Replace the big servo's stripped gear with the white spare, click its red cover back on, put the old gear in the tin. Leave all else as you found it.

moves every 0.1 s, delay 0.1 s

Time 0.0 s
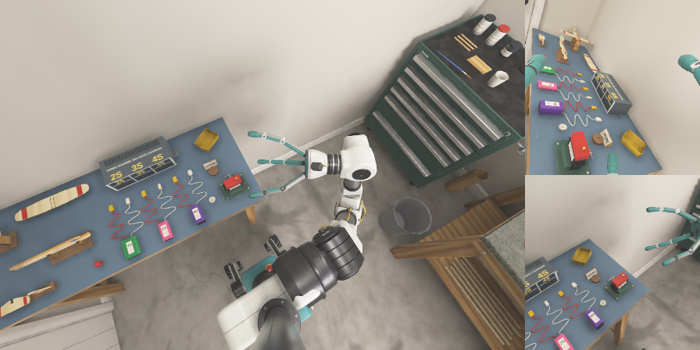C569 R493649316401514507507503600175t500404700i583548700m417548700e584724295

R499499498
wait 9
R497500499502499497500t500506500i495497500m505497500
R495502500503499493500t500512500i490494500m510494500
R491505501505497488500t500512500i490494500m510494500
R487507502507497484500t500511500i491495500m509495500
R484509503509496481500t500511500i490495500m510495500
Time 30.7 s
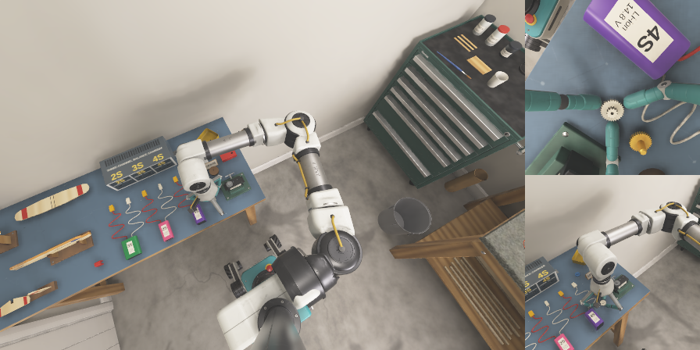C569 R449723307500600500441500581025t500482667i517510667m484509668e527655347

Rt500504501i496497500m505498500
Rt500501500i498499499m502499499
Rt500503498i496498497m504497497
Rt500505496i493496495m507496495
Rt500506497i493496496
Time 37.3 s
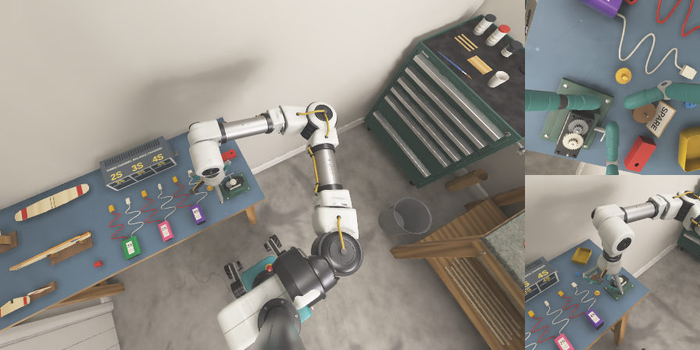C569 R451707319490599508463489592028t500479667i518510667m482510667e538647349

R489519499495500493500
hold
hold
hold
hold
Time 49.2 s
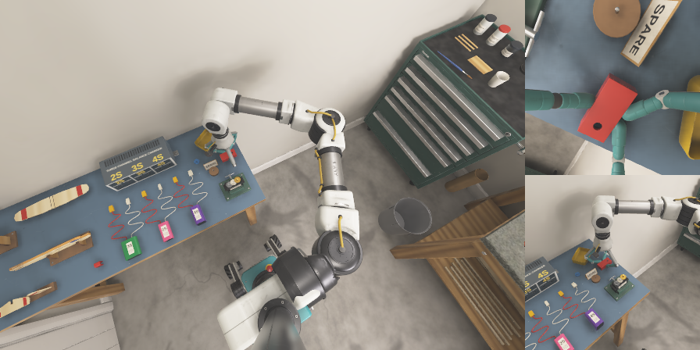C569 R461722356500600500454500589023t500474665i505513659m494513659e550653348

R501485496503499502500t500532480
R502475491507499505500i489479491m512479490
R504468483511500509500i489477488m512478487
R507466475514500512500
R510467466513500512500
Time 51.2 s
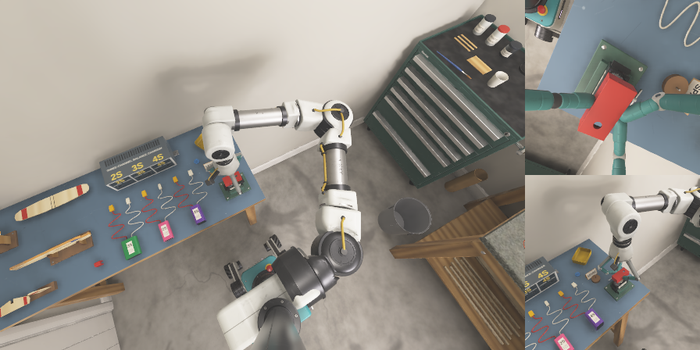C569 R469702322499600502455498589022t500474665i504512662m495512663e552645348

R500511498
R499513499
R499512499
R500510498
R500508498t500533478i495475490m506475489
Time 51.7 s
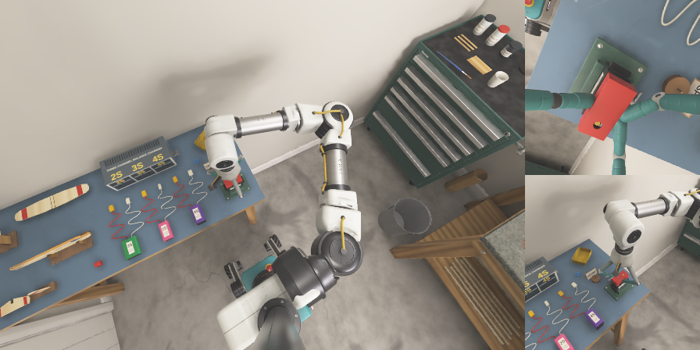C569 R469707323497600508454492588022t500474665i504512662m495512663e553646348

R500505499
R499502499
hold
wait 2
R500503499
R500506499
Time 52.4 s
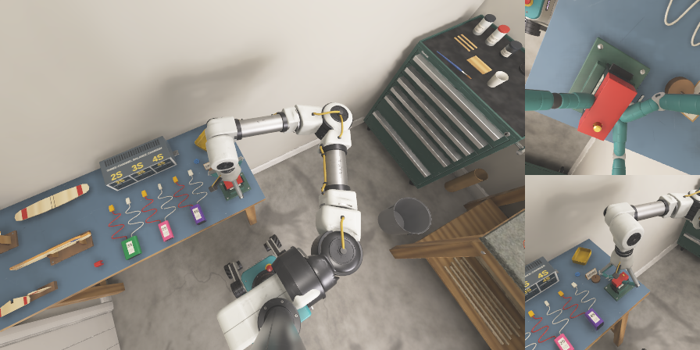C569 R469709323497600508454492588022t500474665i504512662m495512663e553647348

R500509499
R500511499500500500500
R500513499
R500514499t500532482i485481486m517481485
R500516499
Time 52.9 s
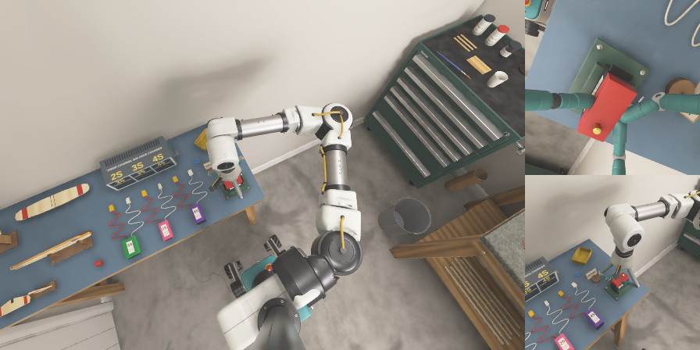C569 R469710324497600508454491588022t500474664i504512661m494512661e553648349

R500516499
hold
Rt500530484i485480488m516480488
hold
hold
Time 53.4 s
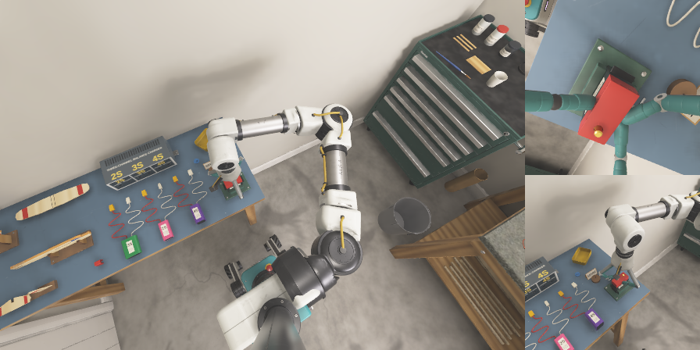C569 R468711324496600507454492588023t500476662i504514659m494514660e553649350

R499508500
R499502500
R499499500
R499497500
R499497500i485479486m516480485
hold
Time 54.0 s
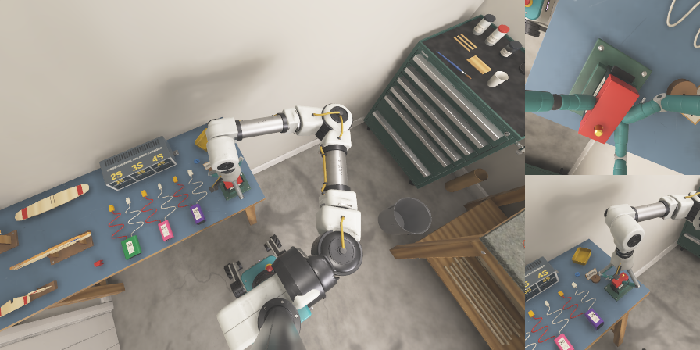C569 R469710323497600507454492588023t500476663i504514661m495514662e553648349

hold
Rt500516493i491490493m509490493
Rt500501500i499500500m501500500
R499498500t500499500i501500500m499500500
Rt500499503i501501500m499501500
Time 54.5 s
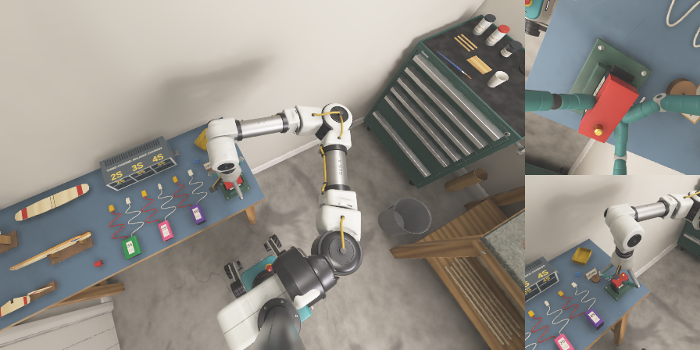C569 R469710323497600508454492588024t500475664i504514662m495514663e553648349

Rt500499505i502501500m498501500
Rt500499508i502501500m498501500
Rt500500514i512502502m489502502
Rt500493518i516502504m485502503
Rt500495514i515500504m486500504
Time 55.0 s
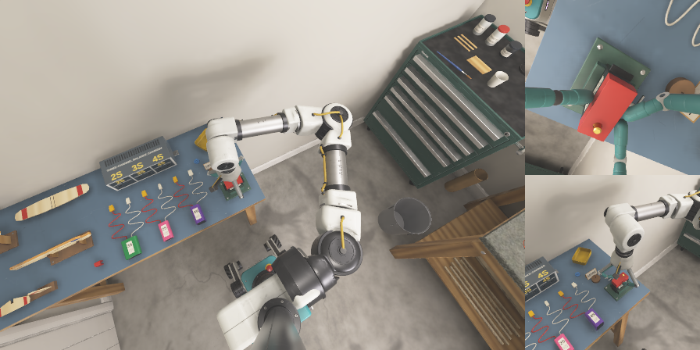C569 R469709323497600508454492588031t500471675i509516663m490515663e553648348

Rt500496506i509499503m492499503
R500497498t500500494m496499501
R500495498t500501489
R500491498t500502487i501500500m499500500
R500488499t500503488
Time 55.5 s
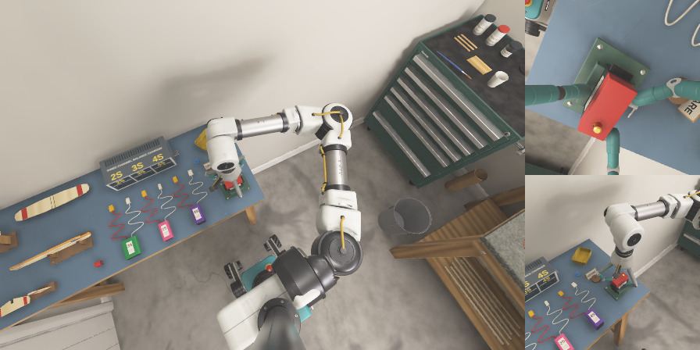C569 R469709323497600508454492588049t500466681i525515667m475515667e553648348

R499486499t500504490
R499484499t500502495
R496482500501501502500
R490482504504503504500
R482485509507505509500m499500500e503491500
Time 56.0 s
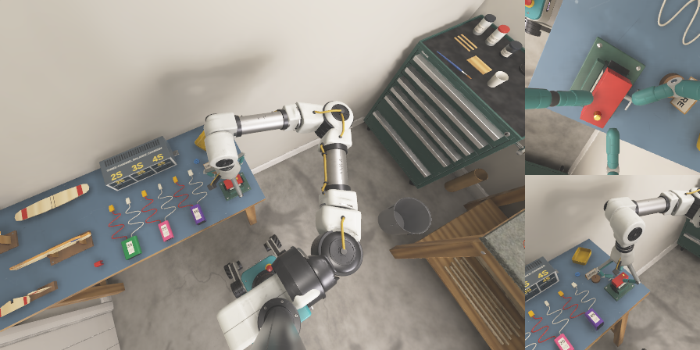C569 R469703323496600508454491589046t500470668i525515667m475515667e553645348

R475491513510507513500e501493499
R469498517511509516500
R463503521510511517500
R457508525505513514500
R451512529499514509500
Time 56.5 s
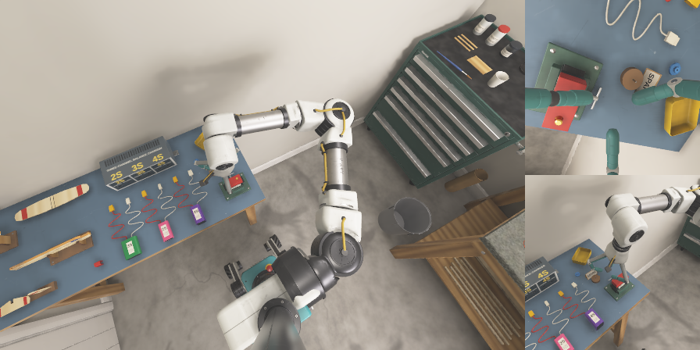C569 R457700331480596522468472591047t500470668i525515667m474515667e551643348

R451515529492514501500
R455515527488513495500
R461515523486511490500
R465516521485509487500
R470518518486508487500
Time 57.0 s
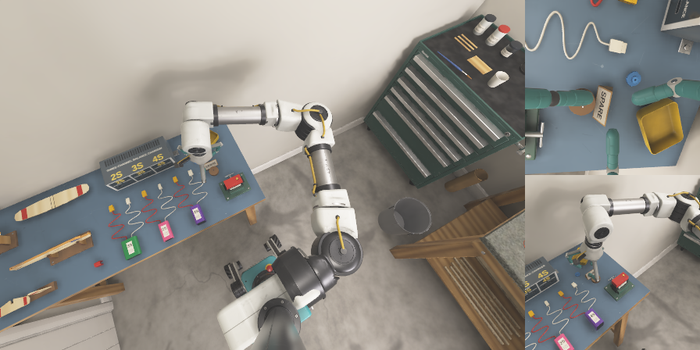C569 R438706342484598515487483598047t500470668i525515667m474515667e535647348

R476520514489506489500
R484518509493504492500
hold
hold
hold
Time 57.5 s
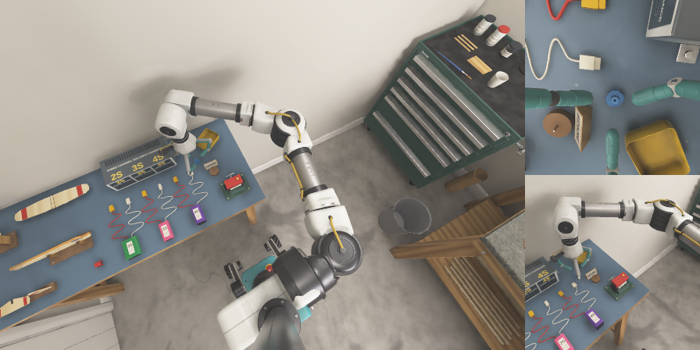C569 R430714348500600500494500600047t500470668i525515667m474515667e518650345

hold
R500504499t500503500i498498500m502499500
R500508498t500509500i493495500m507496500
R501511498t500512500i490494500m510494500
R500510498t500512500i490494500m510494500
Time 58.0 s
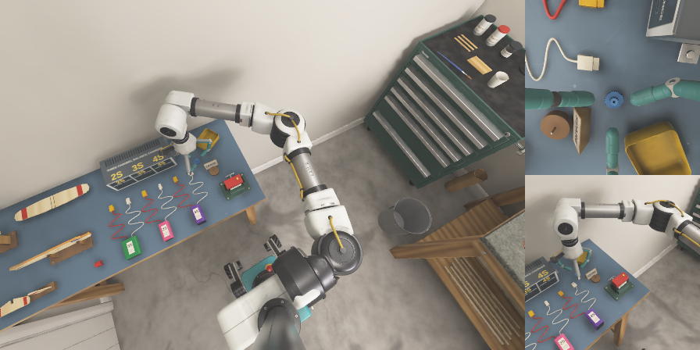C569 R430716348500600500494500600040t500474668i523513667m476514667e518651345

R500509498t500502499i498499499m502499499
R500508498t500503499i497498499m503498499
R500507499t500502500i498499500m503498500
R500506499t500503499i497498499m503498499
Rt500502499i498499499
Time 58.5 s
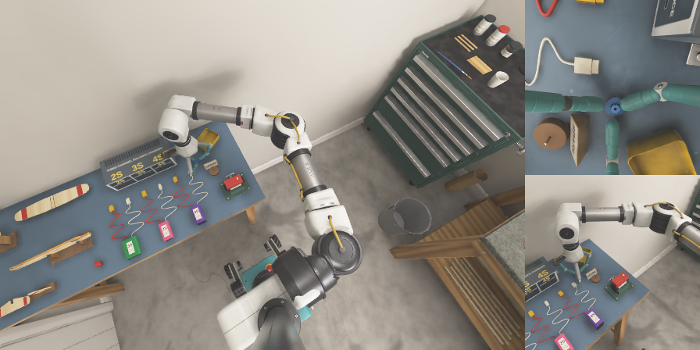C569 R430720348500600500494500600019t500485667i514508667m486508666e519653345

Rt500501500i500500501m500500501
Rt500502500i498499500m502499500
Rt500501500
Rt500499501i500500501m500500501
hold
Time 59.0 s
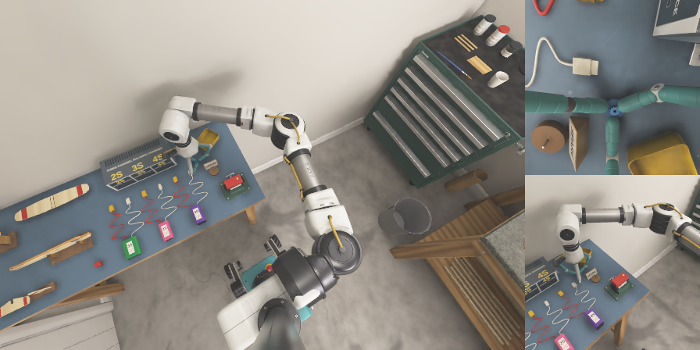C569 R430721348500600500494500600013t500488666i511506666m489507666e519654345

hold
hold
R500500499500501500500
Ri501501501
Rt500502500i499499501m501499501
Rt500505500i496498501m504498501
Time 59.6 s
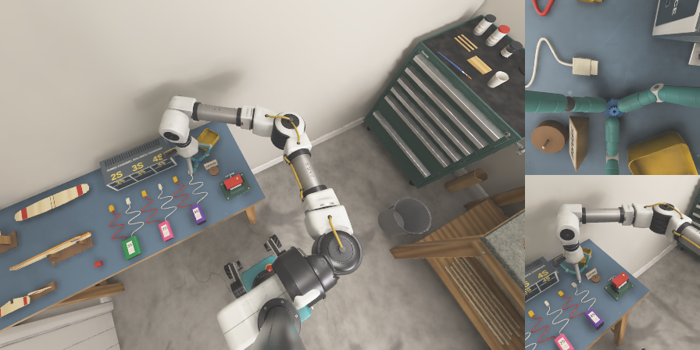C569 R430721348500600500495500600015t500486667i512507667m488507667e519654345

Rt500505500m504498500
Rt500505500i500501500m504498500
Rt500502498i497498498m502498498
Rt500508495i490494494m509494494
Rt500513490i483490489m516491489
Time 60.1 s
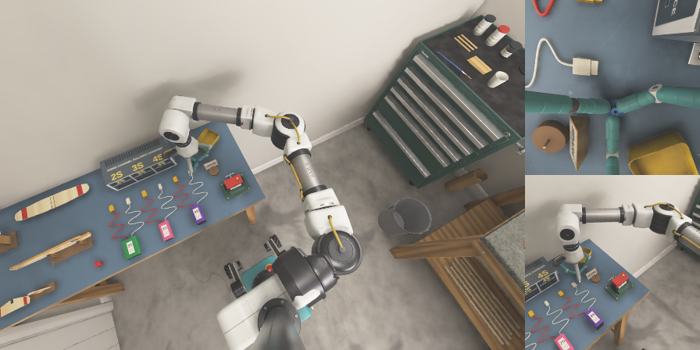C569 R430721348500600500495500600008t500491668i510506667m491505668e519654345

Rt500515489i481489488m518490488
hold
R499496498t500515490
R500492499
R501486501503499503500
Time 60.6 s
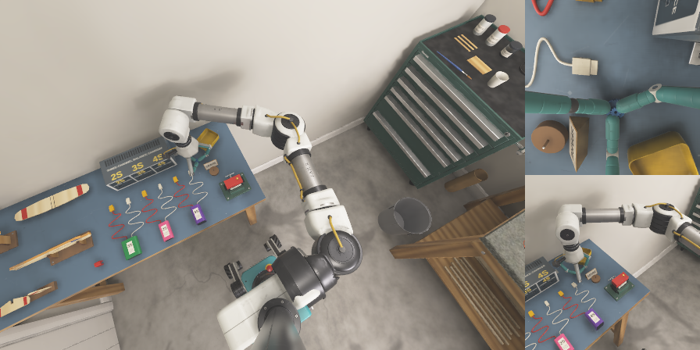C569 R430721348500600500495500600008t500491667i510506667m491505667e519654345

R503483505506498506500
R506483510509498510500
R508485515511498512500
R511486521513497512500
R512486527513496511500
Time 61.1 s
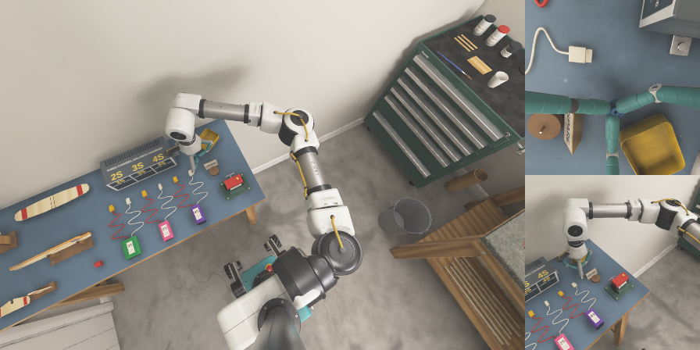C569 R431715352490599509493490599008t500491667i510506667m491505667e527651347

R513487535507495505500
R512490540500495498500
R509497536495496494500
R505503526494497493500
R503505513
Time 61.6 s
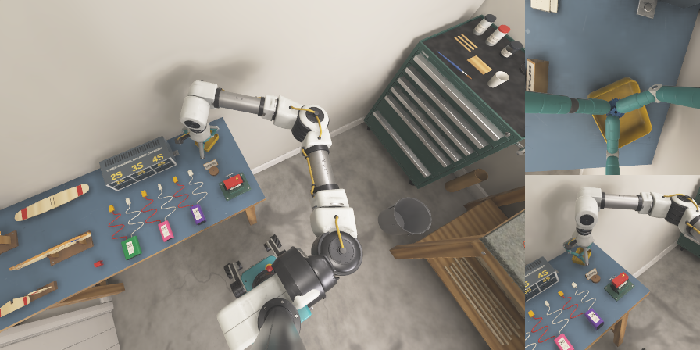C569 R435711367484597516488482598008t500491667i510506667m491505667e535649348

hold
hold
hold
hold
R500505500i481489488m519491488
R501510501
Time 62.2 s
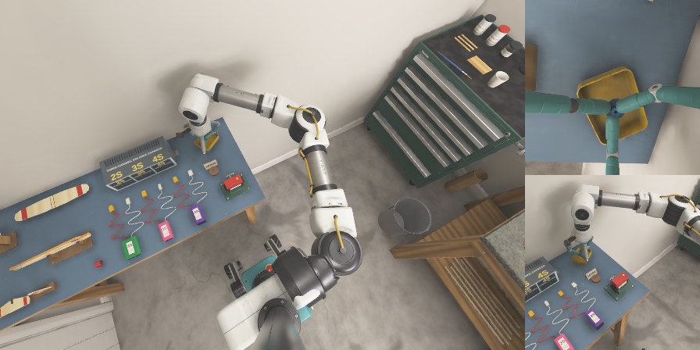C569 R437713370487598512486486598008t500491667i510506667m491505667e533650348

R501514501
R501513500
R500511499
R500509498
hold
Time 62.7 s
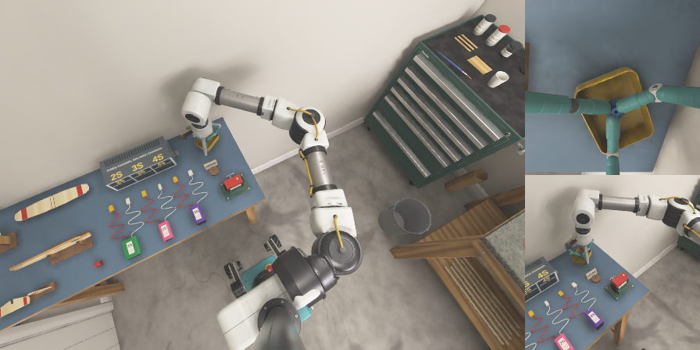C569 R437718371488598512486486598008t500491667i510506667m492505667e534652348

hold
hold
hold
Rt500507496i489495495m510495495
Rt500501500i499500500m501500500
Rt500499500i501500500m499500500
